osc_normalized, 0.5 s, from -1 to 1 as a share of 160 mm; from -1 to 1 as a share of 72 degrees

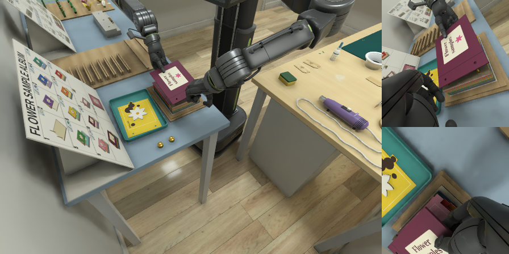R 452 98 890, 21 96 -19, -4 -19 -98, 0, tips 13 36 104, 20 46 105, 4 44 105, -9 36 47, -18 35 43. L 485 322 901, 0 0 -100, -22 97 0, 18, tips 14 -18 91, 14 -60 91, 6 -37 62, -8 -34 55, -18 -32 50. Base. Camera 845 656 1368, -45 -46 -77, -72 69 1

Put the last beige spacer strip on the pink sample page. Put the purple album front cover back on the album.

[0.001, 0.002, -0.014, -0.029, -0.064, -0.002, 1.00, 0.000, 0.000, 0.000, 0.000, 0.000, 0.000, 0.000, 0.000, 0.000, 0.000, 0.000, 0.000, 0.000, 0.000, 0.000, 0.000, 0.000, 0.000, 0.000, 0.000, 0.000, 0.56, 0.000, 0.000, 0.000, 0.000, 0.000, 0.000, 0.000, 0.000, 0.000, 0.000, 0.000, 0.000, 0.000, 0.000, 0.000, 0.000, 0.000, 0.000]
